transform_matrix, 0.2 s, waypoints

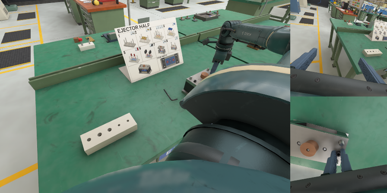R 238 -728 102, -1 0 -100, 28 -96 0, 12. L 277 391 265, 79 -53 -32, -56 -83 0, 110. Base. Head -46 45. Camera 86 -58 498, 49 -51 -71, -72 -70 0
right matrix: 0.960 0.279 -0.005 0.238 0.279 -0.960 0.000 -0.728 -0.005 -0.002 -1.000 0.102; gripper: 0.012
left matrix: 0.262 -0.560 0.786 0.277 -0.178 -0.828 -0.531 0.391 0.949 0.000 -0.317 0.265; gripper: 0.110
base: 0.000 0.000 0.000
head: -0.797 0.787

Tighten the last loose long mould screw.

right matrix: 0.979 -0.204 0.000 0.239 -0.204 -0.979 -0.005 -0.729 0.001 0.005 -1.000 0.102; gripper: 0.007
left matrix: 0.262 -0.560 0.786 0.278 -0.178 -0.828 -0.531 0.390 0.948 -0.001 -0.317 0.265
